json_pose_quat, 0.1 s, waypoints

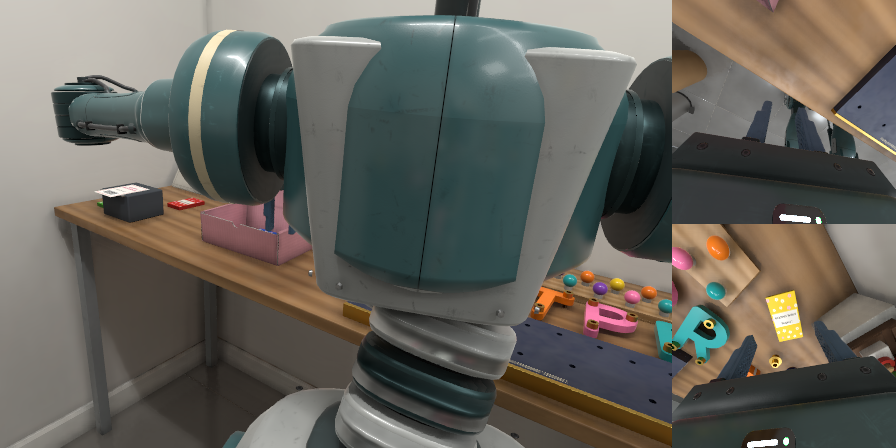R 493 -580 105, 0 0 -100, 67 -74 0, 81. L 334 264 141, -1 0 -100, 0 -100 0, 34. Base. Camera -408 -1 408, 93 20 -31, 23 -97 7
{"right": {"position": [0.493, -0.580, 0.105], "rotation": [0.001, 0.934, 0.358, -0.003], "gripper": 0.081}, "left": {"position": [0.334, 0.264, 0.141], "rotation": [0.002, -1.000, 0.002, 0.003], "gripper": 0.034}, "base": [0.000, 0.000, 0.000]}

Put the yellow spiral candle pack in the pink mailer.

{"right": {"position": [0.493, -0.580, 0.095], "rotation": [0.002, 0.935, 0.355, -0.003], "gripper": 0.076}, "left": {"position": [0.333, 0.264, 0.140]}}
